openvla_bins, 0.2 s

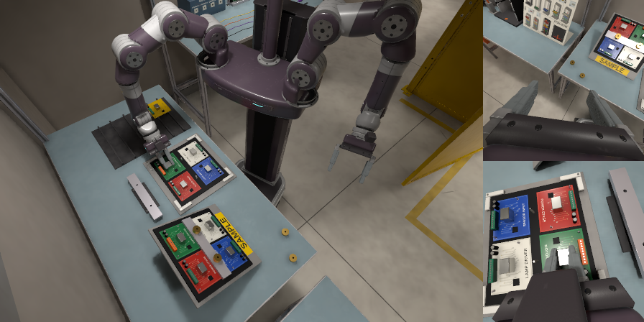R -316 13 1131, 37 84 40, -77 52 -37, 21. L 346 41 867, -32 93 19, -89 -36 29, 94. Base. Camera 1835, 1 -56 -83

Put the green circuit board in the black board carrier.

128 129 130 128 128 128 32 128 128 128 128 128 128 255 128 128 128
